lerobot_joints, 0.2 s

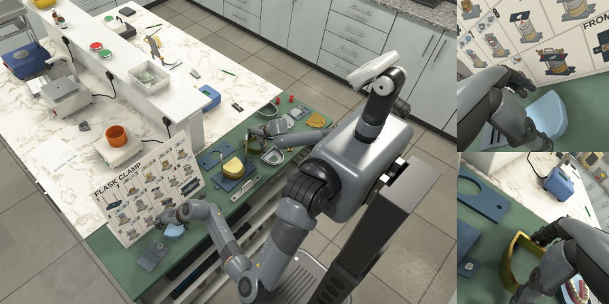R joints 13 33 -49 98 -3 -63 66, 537 -135 933, 1 0 -100, 100 -10 1, 95, tips 17 -9 123, 29 102 125, 6 103 125, -18 103 121. L joints -16 48 -17 108 5 -56 64, 462 414 952, 1 0 -100, -88 -48 -1, 81, tips 16 3 124, 28 -95 125, 6 -95 125, -17 -95 121. Torso joints 868. Base. Camera -144 700 2180, 46 -44 -78, -69 -72 0
{"right_j1.pos": 13.4, "right_j2.pos": 32.6, "right_j3.pos": -49.5, "right_j4.pos": 97.7, "right_j5.pos": -3.0, "right_j6.pos": -62.6, "right_j7.pos": 66.2, "right_grip.pos": 99, "right_thumb_x.pos": 17.1, "right_thumb_y.pos": -9.2, "right_thumb_z.pos": 123.0, "right_index_x.pos": 28.6, "right_index_y.pos": 101.6, "right_index_z.pos": 125.0, "right_middle_x.pos": 5.6, "right_middle_y.pos": 102.5, "right_middle_z.pos": 124.6, "right_ring_x.pos": -17.6, "right_ring_y.pos": 102.6, "right_ring_z.pos": 121.2, "left_j1.pos": -15.5, "left_j2.pos": 48.0, "left_j3.pos": -17.0, "left_j4.pos": 108.4, "left_j5.pos": 5.2, "left_j6.pos": -55.6, "left_j7.pos": 64.3, "left_grip.pos": 85, "left_thumb_x.pos": 16.5, "left_thumb_y.pos": 2.6, "left_thumb_z.pos": 123.6, "left_index_x.pos": 28.0, "left_index_y.pos": -95.2, "left_index_z.pos": 124.7, "left_middle_x.pos": 5.6, "left_middle_y.pos": -95.3, "left_middle_z.pos": 124.6, "left_ring_x.pos": -16.9, "left_ring_y.pos": -95.2, "left_ring_z.pos": 120.9, "t1.pos": 868.4, "forward.pos": 0.0, "left.pos": 0.0, "turn_left.pos": 0.0}

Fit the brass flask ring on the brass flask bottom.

{"right_j1.pos": 13.3, "right_j2.pos": 32.4, "right_j3.pos": -49.6, "right_j4.pos": 97.3, "right_j5.pos": -3.3, "right_j6.pos": -62.2, "right_j7.pos": 66.4, "right_grip.pos": 99, "right_thumb_x.pos": 17.2, "right_thumb_y.pos": -9.4, "right_thumb_z.pos": 123.3, "right_index_x.pos": 28.3, "right_index_y.pos": 102.6, "right_index_z.pos": 124.9, "right_middle_x.pos": 5.6, "right_middle_y.pos": 102.1, "right_middle_z.pos": 124.6, "right_ring_x.pos": -17.8, "right_ring_y.pos": 102.7, "right_ring_z.pos": 121.1, "left_j1.pos": -15.5, "left_j2.pos": 48.0, "left_j3.pos": -17.0, "left_j4.pos": 108.4, "left_j5.pos": 5.2, "left_j6.pos": -55.6, "left_j7.pos": 64.3, "left_grip.pos": 85, "left_thumb_x.pos": 16.6, "left_thumb_y.pos": 2.0, "left_thumb_z.pos": 123.6, "left_index_x.pos": 28.0, "left_index_y.pos": -95.4, "left_index_z.pos": 124.7, "left_middle_x.pos": 5.6, "left_middle_y.pos": -95.8, "left_middle_z.pos": 124.5, "left_ring_x.pos": -17.0, "left_ring_y.pos": -94.9, "left_ring_z.pos": 120.8, "t1.pos": 868.4, "forward.pos": 0.0, "left.pos": 0.0, "turn_left.pos": 0.0}
